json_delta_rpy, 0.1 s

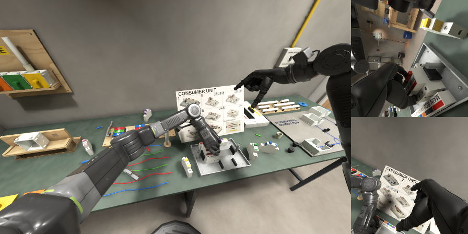R 536 -188 336, -1 38 -92, 88 44 17, 65, tips 15 -8 124, 15 101 125, 6 43 74, -10 40 66, -22 39 59. L 463 -118 69, 19 -54 -82, 94 35 -1, 28, tips 13 -18 124, 15 -77 126, 6 -45 63, -10 -43 56, -22 -42 51. Base. Head 10 39. Camera 88 13 572, 75 13 -65, 17 -99 -1

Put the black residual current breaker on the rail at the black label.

{"right": {"position": {"x": 0.6, "y": 5.3, "z": 8.4}, "rotation": {"roll": -2.7, "pitch": -3.8, "yaw": 1.4}}, "left": {"position": {"x": 0.1, "y": -0.1, "z": 4.9}, "grip": 0.39, "thumb": {"thumb_x": 0.4, "thumb_y": 4.6, "thumb_z": 0.0}, "index": {"index_x": 0.0, "index_y": -5.3, "index_z": 0.0}, "middle": {"middle_x": 0.0, "middle_y": 0.5, "middle_z": 3.0}, "ring": {"ring_x": 0.1, "ring_y": 2.3, "ring_z": 2.2}, "little": {"little_x": -0.5, "little_y": 0.6, "little_z": 2.2}}}
